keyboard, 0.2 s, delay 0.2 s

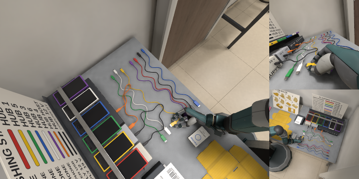R 161 711 60, -80 46 -39, -44 0 90, 4, tips 18 33 124, 17 58 124, 7 45 64. Base. Camera 719, -5 95 31, 100 5 0

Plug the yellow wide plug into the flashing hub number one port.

> r10 w1 x4 thumb -1 -1 0 index 0 1 1 middle 0 1 -1
